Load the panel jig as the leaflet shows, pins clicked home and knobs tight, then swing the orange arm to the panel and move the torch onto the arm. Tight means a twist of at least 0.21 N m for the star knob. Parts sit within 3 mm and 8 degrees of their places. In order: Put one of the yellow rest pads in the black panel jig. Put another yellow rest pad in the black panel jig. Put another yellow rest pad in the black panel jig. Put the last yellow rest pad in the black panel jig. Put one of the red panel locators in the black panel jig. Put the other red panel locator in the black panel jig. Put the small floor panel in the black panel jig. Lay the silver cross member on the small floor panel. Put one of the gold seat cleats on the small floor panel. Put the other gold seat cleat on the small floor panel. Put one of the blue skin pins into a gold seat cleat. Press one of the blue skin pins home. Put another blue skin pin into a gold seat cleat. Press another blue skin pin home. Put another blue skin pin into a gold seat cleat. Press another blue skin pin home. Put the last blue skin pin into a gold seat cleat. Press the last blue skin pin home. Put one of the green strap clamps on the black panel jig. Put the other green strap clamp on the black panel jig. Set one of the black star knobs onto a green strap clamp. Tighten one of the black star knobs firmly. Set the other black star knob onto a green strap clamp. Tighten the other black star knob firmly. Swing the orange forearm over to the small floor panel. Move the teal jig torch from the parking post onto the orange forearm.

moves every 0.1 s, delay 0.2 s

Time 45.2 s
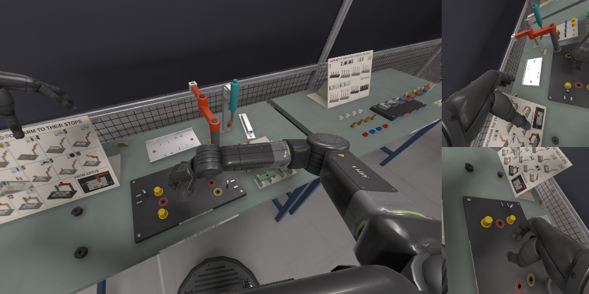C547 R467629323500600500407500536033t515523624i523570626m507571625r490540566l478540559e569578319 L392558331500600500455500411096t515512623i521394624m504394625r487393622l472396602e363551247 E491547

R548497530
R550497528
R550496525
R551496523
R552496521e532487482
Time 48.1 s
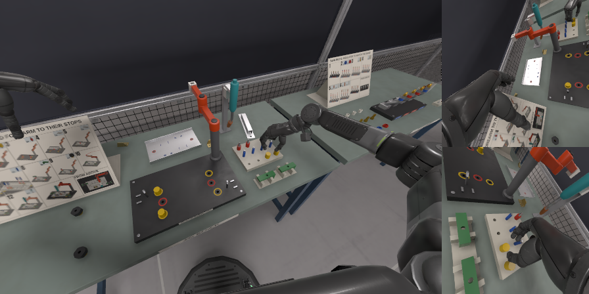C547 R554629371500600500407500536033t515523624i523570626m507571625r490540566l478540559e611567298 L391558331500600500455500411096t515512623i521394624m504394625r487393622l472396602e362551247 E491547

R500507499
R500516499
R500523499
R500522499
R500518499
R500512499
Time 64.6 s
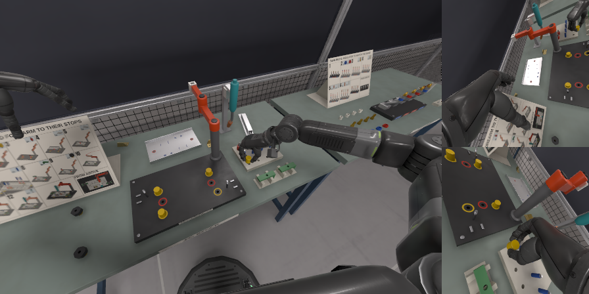C547 R524627353500600500412500548015t516530624i523560625m505560625r490543556l478542551e609563301 L391558331500600500455500411096t515512623i521394624m504394625r487393622l472396602e362551247 E491547

R453493473500504500500
R459497470500504500500
R467504465500504500500
R480512465500504500500
R492518470500503501500t500520493e493516499
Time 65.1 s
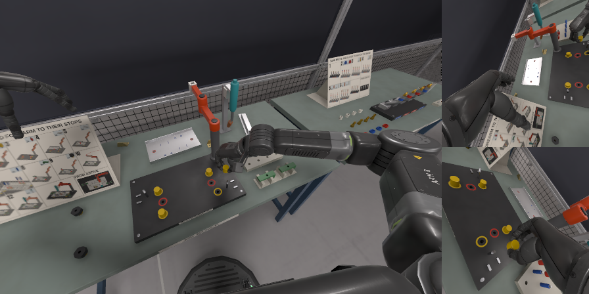C547 R501625339500600500417500555015t516530624i523560625m505560625r490543556l478542551e598568309 L391558331500600500455500411096t515512623i521394624m504394625r487393622l472396602e362551247 E491547

R499521479
R501520489
R501515496500500500500
R501507499
hold
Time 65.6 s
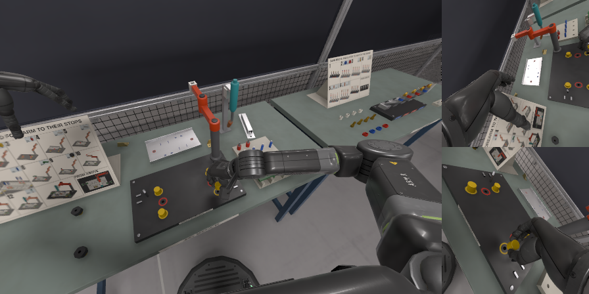C547 R495634327500600500419500559015t515530624i523560625m505560625r490543556l478542551e594576309 L391558331500600500455500411096t515512623i521394624m504394625r487393622l472396602e362551247 E491547

hold
R501499499
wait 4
R502499499
hold
hold
hold
R502499500501500501500
R502500500502500503500
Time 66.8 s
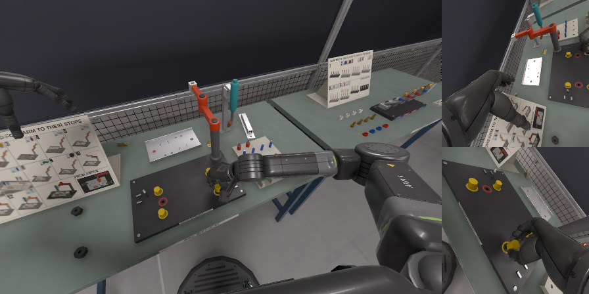C547 R495636327500600500419500559015t515530624i523560625m505560625r490543556l478542551e594577309 L391558331500600500455500411096t515512623i521394624m504394625r487393622l472396602e362551247 E491547

R501501499502500503500
R501503499501500502500
R501504500
R501505500
R501505499
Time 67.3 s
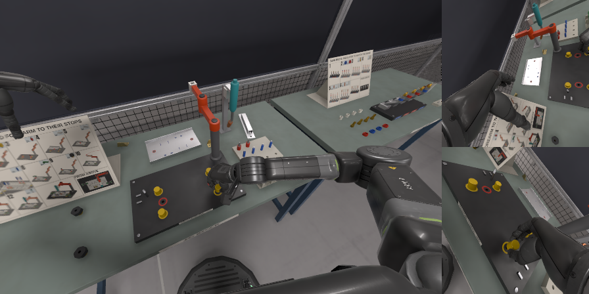C547 R495637327497600502419496559015t515530624i523560625m505560625r490543556l478542551e595578307 L391558331500600500455500411096t515512623i521394624m504394625r487393622l472396602e362551247 E491547

R501505499
R501505499
R501504500
R502504500
R502504499
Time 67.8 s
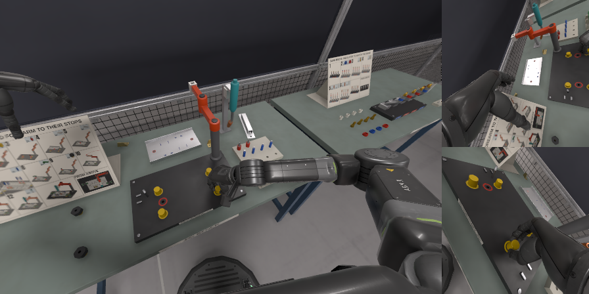C547 R495640327497600502419496559015t515530624i523560625m505560625r490543556l478542551e595580307 L391558331500600500455500411096t515512623i521394624m504394625r487393622l472396602e362551247 E491547

R502504499
Rt500519494m500489495
R501499499
hold
hold
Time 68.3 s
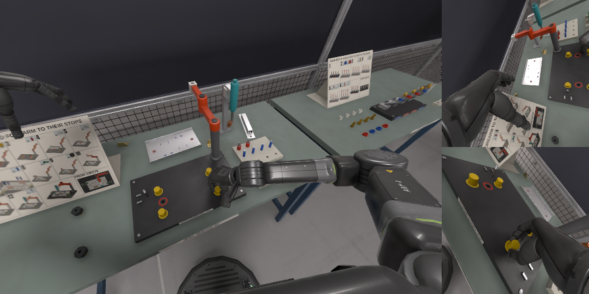C547 R495641327496600502419496559015t515530624i523560625m505560625r490543556l478542551e595581307 L391558331500600500455500411096t515512623i521394624m504394625r487393622l472396602e362551247 E491547

hold
hold
hold
Rt500510498i499495499m500494498
Rt501500500i500499500m500499500
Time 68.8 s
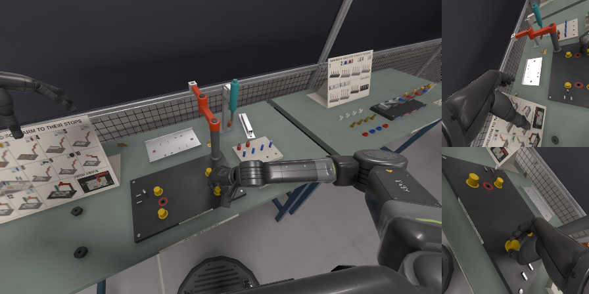C547 R495641327497600502419496559015t514530624i523560625m505560625r490543556l478542551e595581307 L391558331500600500455500411096t515512623i521394624m504394625r487393622l472396602e362551247 E491547

Rt500499500i500501500m500501500
Rt500499500i500502500m500502500
Rt500499500i500502500m500502500
Rt500498500i500503500m500503500
R502499500t500496500i500505500m500505500r500500503l500499503
Rt500498500r500499504
Rm501503500r500498507l501498506
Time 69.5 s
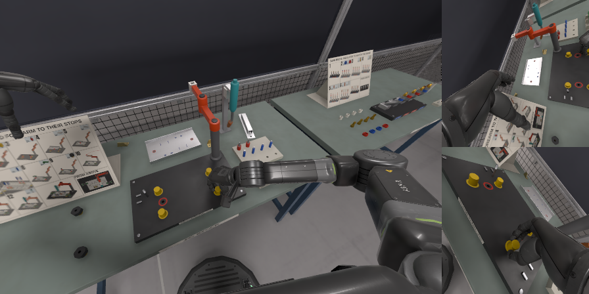C547 R495641327497600502419496559021t515527625i523563626m505563626r490543556l478542551e595581307 L391558331500600500455500411096t515512623i521394624m504394625r487393622l472396602e362551247 E491547

Rt500501500l501499503
R501498499t500498500i500503500m501503500r500501503l500500503
R501496499m500503500r500500502l500500502
R501491499r500500502
R501483500
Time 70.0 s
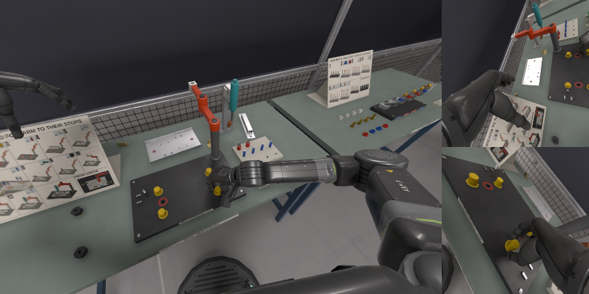C547 R495641327497600502419496559028t515525625i523568626m506568626r490541563l478540557e595581306 L391558331500600500455500411096t515512623i521394624m504394625r487393622l472396602e362551247 E491547

R503474503t501502500i500498500m500498500r500499501l501500501
R508466509r500499501
R517466518500498500500
R525469528499495500500t500501500l500499501
R529477536499494499500
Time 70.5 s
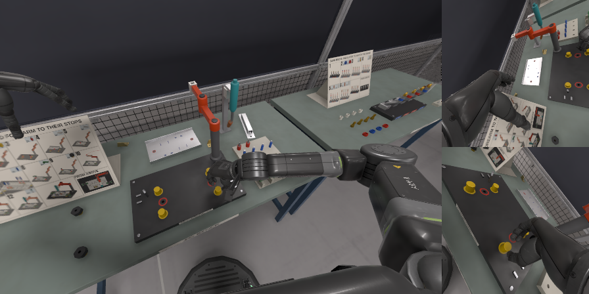C547 R497632328497600502419496559029t515525625i523569626m506569626r490540566l479540559e597576308 L391558331500600500455500411096t515512623i521394624m504394625r487393622l472396602e362551247 E491547

R529483543499493499500
R525493545499493499500
R520502548500494500500e496491505
R516508549500494499500
R515508552500494499500
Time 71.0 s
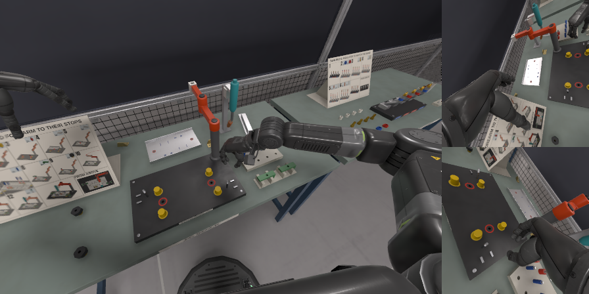C547 R509621347498600501414498550028t515525625i523568626m506568626r490540566l479539560e604564306 L391558331500600500455500411096t515512623i521394624m504394625r487393622l472396602e362551247 E491547

R515505549500494499500
R516502547500494499500
R515499541501494499500
R513499535501495500500
R509503525501497500500
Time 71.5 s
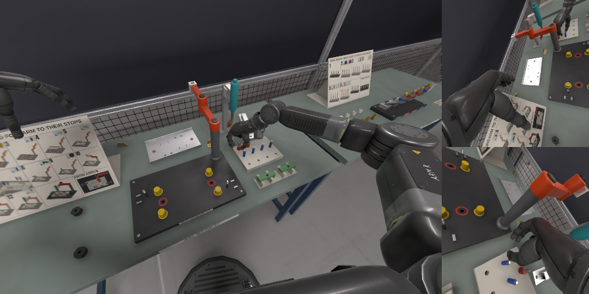C547 R517625372500600499409500541028t515525625i523568626m506568626r490540566l479539560e596565311 L391558331500600500455500411096t515512623i521394624m504394625r487393622l472396602e362551247 E491547

R505509513
R503510505
hold
R501501500
hold
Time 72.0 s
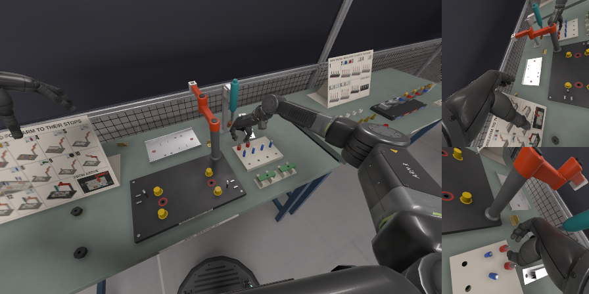C547 R521627384500600500407500537028t515525625i523568626m506568626r490540566l479539560e589568315 L391558331500600500455500411096t515512623i521394624m504394625r487393622l472396602e362551247 E491547

hold
hold
R501508498500499500500
R500517498
R500524498
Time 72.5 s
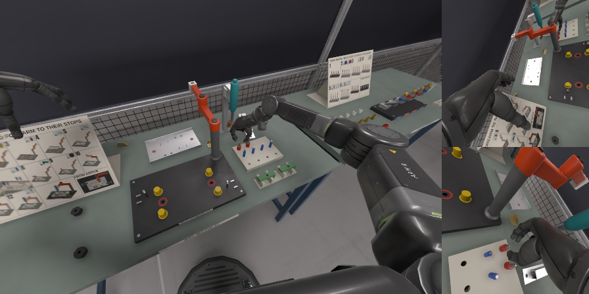C547 R521628384500600500407500537028t515525625i523568626m506568626r490540566l479539560e588568315 L391558331500600500455500411096t515512623i521394624m504394625r487393622l472396602e362551247 E491547

R501524500e493509501
R502520500
R501514499
R500507498
R501502499
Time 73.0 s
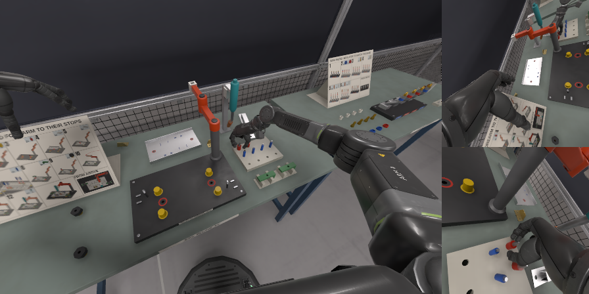C547 R521639384500600500407500536028t515525625i523568626m506568626r490540566l479539560e586573315 L391558331500600500455500411096t515512623i521394624m504394625r487393622l472396602e362551247 E491547

hold
Rt500503500i500496500m500497500
Rt500505500i500493500m500495500
Rt500505500m500494500
Rt500505500i500493500m500494500
Rt500504500i500493500m500494500
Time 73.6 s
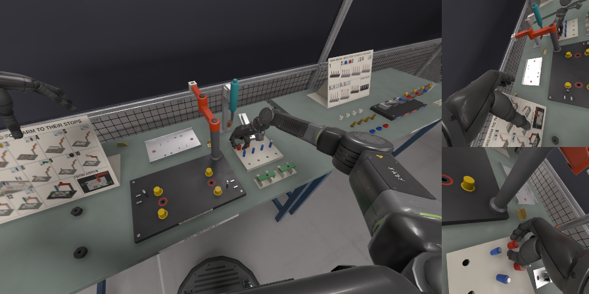C547 R521641384500600500407500536022t515528625i523565626m506566626r490540566l479539560e585574315 L391558331500600500455500411096t515512623i521394624m504394625r487393622l472396602e362551247 E491547

Rt500505500i500497499m500494500
Rt500503499i500496498m500498499
Rt501510497i499494498m500497498r500500499l500501499
Rt501513496i499492498m500495497r500500497l501500497
Rl501500497
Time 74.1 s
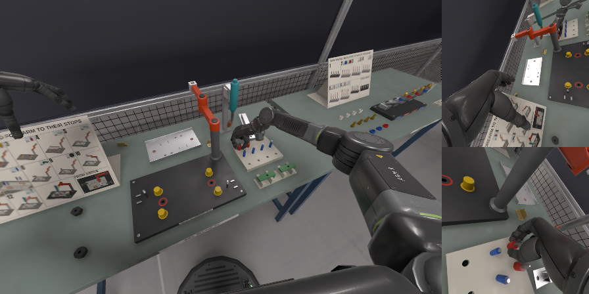C547 R521641384500600500407500536014t515531625i524559626m506560626r490540566l479539560e585574315 L391558331500600500455500411096t515512623i521394624m504394625r487393622l472396602e362551247 E491547

R501499499i498492497m500494497r500500497l501501497
Rr500500497l501500497
Rr500500497l500500498
Rm499495498r500500497l500500498
hold
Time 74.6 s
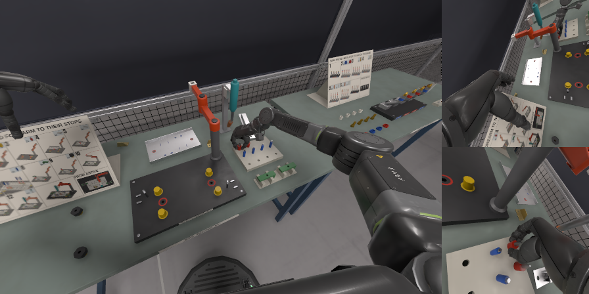C547 R521641384500600500407500536012t515532625i524558626m507559625r490540562l479540556e585574315 L391558331500600500455500411096t515512623i521394624m504394625r487393622l472396602e362551247 E491547

Rr500501497l500501498
R501498499
R501495499
R501488499t502512496r499501499l500501499
R501479499
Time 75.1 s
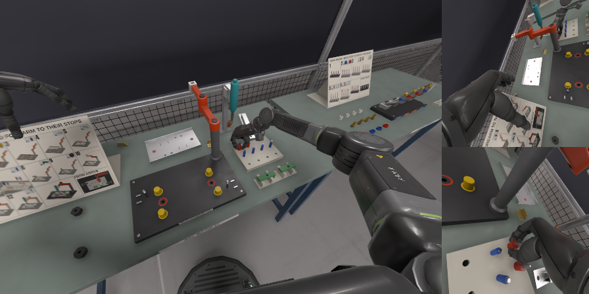C547 R521641384500600500407500536012t515532625i524559626m506559625r490540558l479540553e585574315 L391558331500600500455500411096t515512623i521394624m504394625r487393622l472396602e362551247 E491547

R499472492
R495468479t502513496r500501499l500501499
R491471465t502515496i499491498m500494498
R488476456t502516495i499490497m500493497r500502499e524483490
R486482450t502517495e522483490
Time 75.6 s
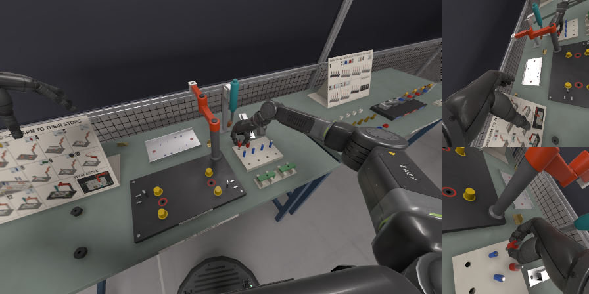C547 R520631380500600500407500536012t515532624i524559626m506559625r490541557l478542551e590569313 L391558330500600500455500411096t515512623i521394624m504394625r487393622l472396602e362551246 E491547

R485485449e519486490
R484488448t503517495e513493492
R483490448e511494493
R483494448e507498495
R482495448e502500498
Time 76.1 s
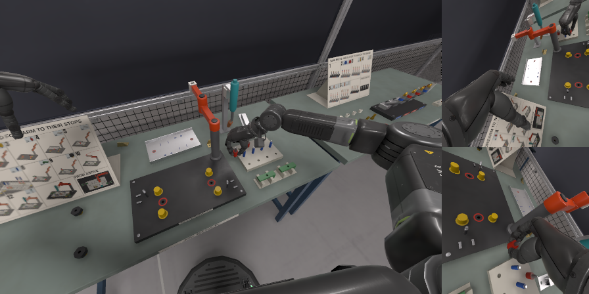C547 R513622356500600501407500536011t515533624i525558626m506559625r490543556l478542551e601562308 L391558331500600500455500411096t515512623i521394624m504394625r487393622l472396602e362551247 E491547

R481496447
R479497449
R473498452
R467500457
R460502465
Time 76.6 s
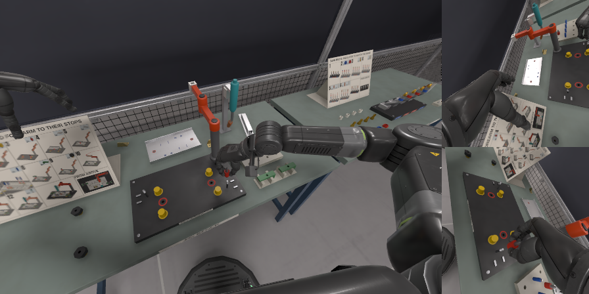C547 R502620330500600501407500536011t515533624i525558626m506559625r490543556l478542551e602562308 L391558331500600500455500411096t515512623i521394624m504394625r487393622l472396602e362551247 E491547

R455504474
R451506482e447514521
R448508491e444513518
R448509498e445510514
R448510502
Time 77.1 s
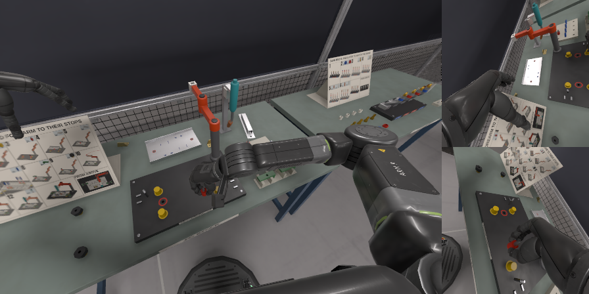C547 R481621314500600500407500536011t515533624i525558626m506559625r490543556l478542551e582570317 L391558331500600500455500411096t515512623i521394624m504394625r487393622l472396602e362551247 E491547

R449510504i497490496
R450509505
R456510504
R465514503
R478517502
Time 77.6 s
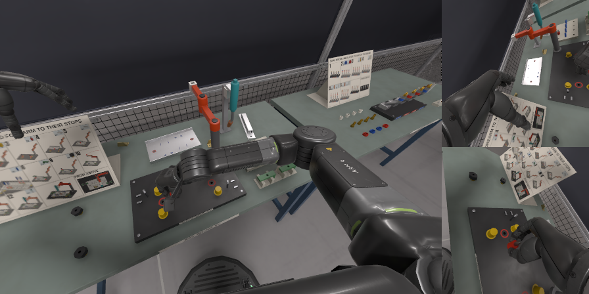C547 R455627315500600500407500536011t515533624i524558626m506559625r490543556l478542551e555575322 L391558331500600500455500411096t515512623i521394624m504394625r487393622l472396602e363551247 E491547

R490518502
R498514501e495506497
R501507500
hold
hold
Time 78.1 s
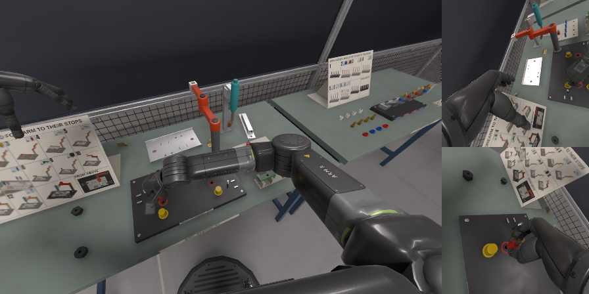C547 R444635317500600500407500536011t515533624i524558626m506559625r490543556l478542551e545580320 L392558331500600500455500411096t515512623i521394624m504394625r487393622l472396602e363551247 E491547

R501498499
hold
hold
hold
R501499500500500501500
R501499500499500502500
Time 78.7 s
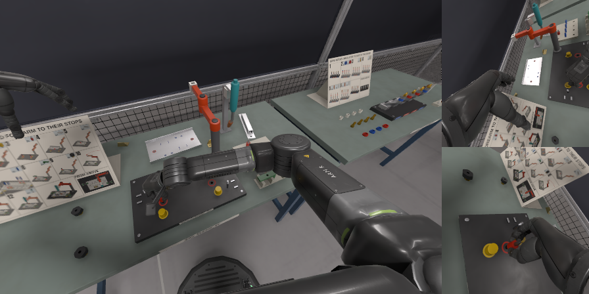C547 R443636317500600500407500536011t515533624i524558626m506559625r490543556l478542551e545580320 L392558331500600500455500411096t515512623i521394624m504394625r487393622l472396602e363551247 E491547

R502501500499500503500
R502503500
R501504499
R501504499
R501504499t504517494
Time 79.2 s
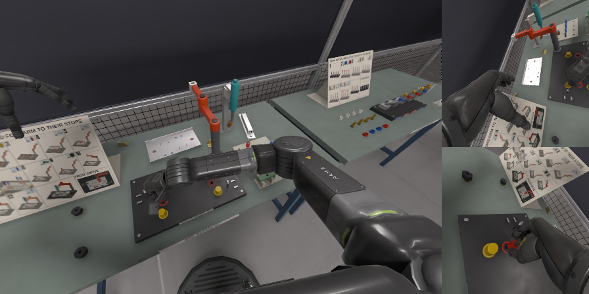C547 R444637317497600499407497536011t515533624i524558626m506559625r490543556l478542551e546581319 L392558331500600500455500411096t515512623i521394624m504394625r487393622l472396602e363551247 E491547

R501504499
R501504499
R501504499
R501504499
R501505499
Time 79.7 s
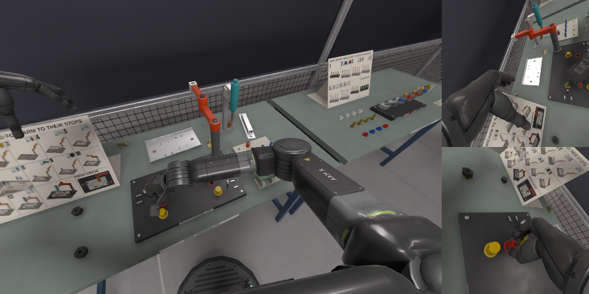C547 R444640317497600499407498536011t517533624i524559626m506559625r490543556l478542551e546583318 L392558331500600500455500411096t515512623i521394624m504394625r487393622l472396602e363551247 E491547

hold
R501499499
hold
hold
hold
Rt502517494i497489496
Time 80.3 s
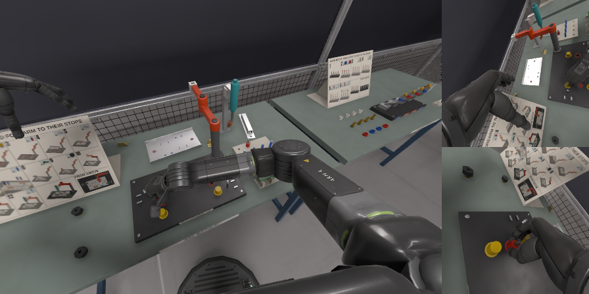C547 R443641317497600499407497536011t517533624i524559626m506559625r490543556l478542551e546584318 L392558331500600500455500411096t515512623i521394624m504394625r487393622l472396602e363551247 E491547

hold
Rt501514496i498490497m500495498
R502499500t501506499i500496499m500498499
Rt501500500i501500500m500501500
Rt500499500i500501500m500501500
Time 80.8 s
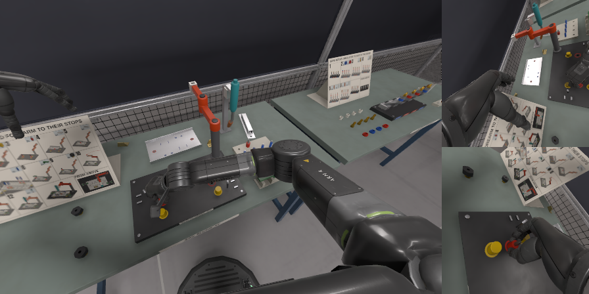C547 R443641317497600499407497536012t516532624i524559626m506559625r490543556l478542551e546584318 L392558331500600500455500411096t515512623i521394624m504394625r487393622l472396602e363551247 E491547

Rt500498500i500502500m500502500
Rt500498500i499502500m500502500
Rt500496500i500504500m500504500
Rt500497500
Rt500499500i500504500r500498502l500499502
Ri500503499r500498504l501498502
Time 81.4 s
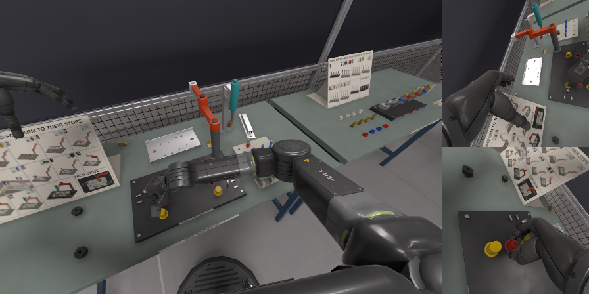C547 R444641317497600499407498536020t516528625i524563626m506563625r490543556l478542551e546584318 L392558331500600500455500411096t515512623i521394624m504394625r487393622l472396602e363551247 E491547

Rm500501500r500499502
R501497499t499497500i500503500m500504500r500498503l501498503
R501495499i500503500m500504500r500498503l501498503
R501488499r500498503l500499505
R501479500r500500502l500501503
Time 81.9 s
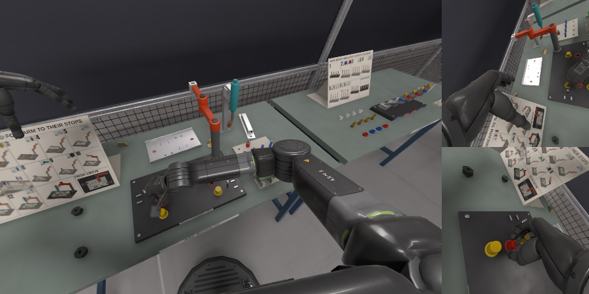C547 R444641317497600499407497536026t516526625i524568626m506567625r490540560l479539554e546584318 L392558331500600500455500411096t515512623i521394624m504394625r487393622l472396602e363551247 E491547

R504469501r500500502l500501503
R510462503t500501500i499499500r500500502
R523463510r500500502
R536470516i500499500e534477508
R546480520500500499500r500501501
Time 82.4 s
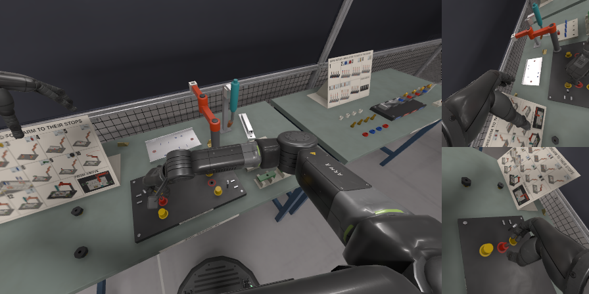C547 R446627318497600499407497536029t516525625i524569626m506569625r490539564l479539559e548578321 L392558331500600500455500411096t515512623i521394624m504394625r487393622l472396602e363551247 E491547

R550489521r500501501
R551497521t499500500r500501501
R552501521
R551505519
R551506519500500499500e543492486
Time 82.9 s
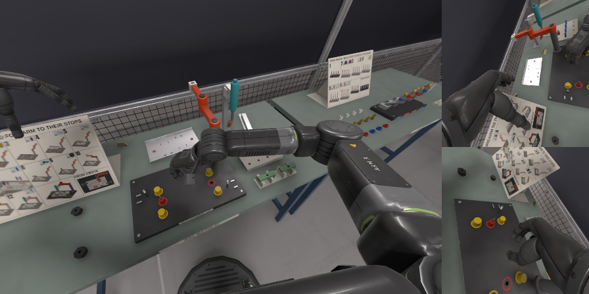C547 R469621328497600500407498536028t515526625i524568626m506569625r490540566l479540559e570570321 L392558331500600500455500411096t515512623i521394624m504394625r487393622l472396602e363551247 E491547

R551507520
R550506523
R548506526
R546503530
R543502535500500499500
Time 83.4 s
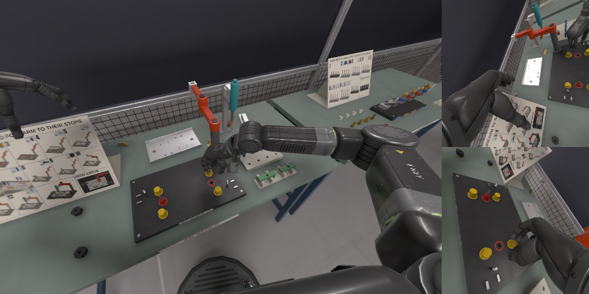C547 R495624339498600500407499536028t515526625i524568626m506569625r490540566l479540559e592567313 L391558331500600500455500411096t515512623i521394624m504394625r487393622l472396602e362551247 E491547

R540501538
R535499541
R533498544
R529497545501500499500e494498505
R528497546e490499507
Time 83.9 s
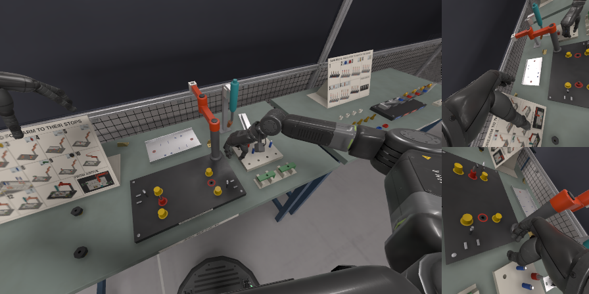C547 R515625359499600499407499536028t515526625i524568626m506569625r490540566l479540559e601565307 L391558331500600500455500411096t515512623i521394624m504394625r487393622l472396602e362551247 E491547

R526496545e486499510
R526496544
R523498538
R518500531
R512506520
